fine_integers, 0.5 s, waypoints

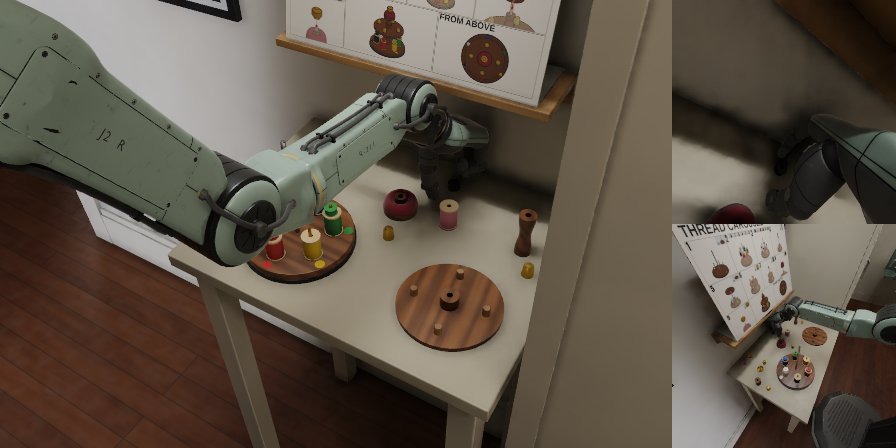R 728 104 27, 0 0 -100, 100 0 0, 52, tips 20 21 148, 31 92 150, 8 92 150, -13 49 80. Camera 41 -454 800, 44 56 -70, 73 -67 -8
72783,10447,2667,-22187,-22227,-7,5199,1972,2053,14838,3070,9157,15012,822,9167,14961,-1334,4859,7963

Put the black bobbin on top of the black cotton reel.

72663,10447,1858,-22199,-22227,-31,5168,1990,2102,14838,3066,9142,15009,817,9101,14956,-1332,4858,7973
